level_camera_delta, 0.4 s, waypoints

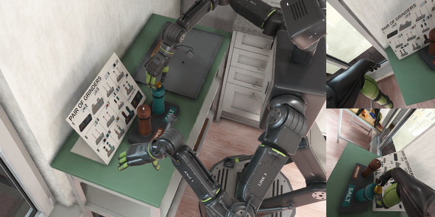R -22 1085 993, -1 100 2, -72 0 -69, 32, tips 15 23 124, 24 71 125, 6 71 125, -10 41 65, -21 39 59. L -77 1060 600, 0 100 0, 97 0 -23, 96, tips 15 12 123, 21 -106 124, 4 -106 125, -13 -107 122, -28 -104 102. Base. Camera 2085, 0 78 62, 100 0 0

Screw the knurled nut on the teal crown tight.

R500500499501424499501t500500500i500500500m500500500r500499501l500500500 L500500500500500500500 B500501500
